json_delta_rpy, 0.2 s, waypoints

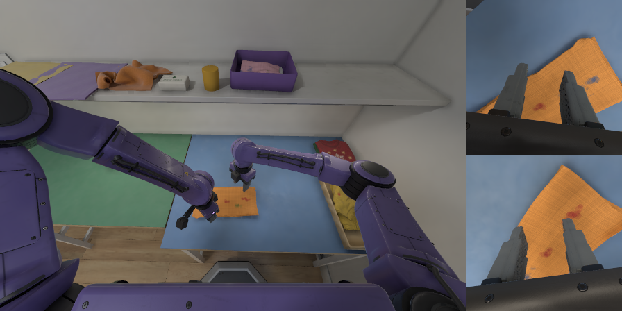R 461 -34 72, -2 1 -100, -72 -70 0, 44. L 335 94 72, 1 -1 -100, 71 70 0, 40. Base. Head 0 50. Camera 127 0 660, 64 0 -77, 0 -100 0

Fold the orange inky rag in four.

{"right": {"position": {"x": 4.8, "y": 25.6, "z": -6.4}, "rotation": {"roll": -0.1, "pitch": -0.5, "yaw": 18.5}}, "left": {"position": {"x": 3.4, "y": -22.7, "z": -6.4}, "rotation": {"roll": 0.2, "pitch": 0.3, "yaw": 18.5}}, "base": {"forward": -0.5, "left": 0.0, "turn_left": 0.0}}
